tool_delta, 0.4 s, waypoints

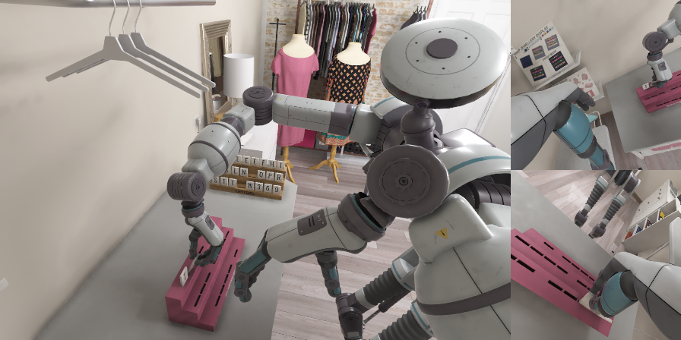R -150 713 669, -39 92 -8, 90 37 -22, 1, tips 21 46 153, 30 68 155, 6 67 155. L 75 398 318, 1 100 1, 100 -1 -2, 119, tips 21 14 152, 30 -130 154, 6 -130 154. Base. Camera 894, 2 50 87, 100 -5 0

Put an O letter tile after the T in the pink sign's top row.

R501502507500500500499t500512497i499492497m500493496 L500500500t500500500 B500500500
